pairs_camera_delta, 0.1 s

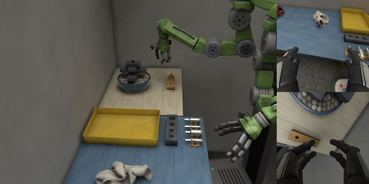R 158 -215 1725, 2 67 74, -41 -67 62, 38, tips 18 -27 147, 18 27 147, -18 27 146, -18 -27 147. L 343 203 1048, -74 59 32, -3 -51 86, 126, tips 18 74 147, 18 -74 147, -18 -74 147, -18 74 147. Base. Camera 856, -4 -86 -50

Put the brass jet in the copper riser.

R: position x=+29 y=+11 z=+16 rotation rx=-3.2 ry=+0.0 rz=-8.7 grip=+1 thumb thumb_x=+0 thumb_y=+0 thumb_z=+0 index index_x=+0 index_y=+0 index_z=+0 middle middle_x=+0 middle_y=+0 middle_z=+0 ring ring_x=+0 ring_y=-1 ring_z=+0 | L: position x=+0 y=+0 z=+0 | base forward=+0 left=+0 turn_left=+0.0
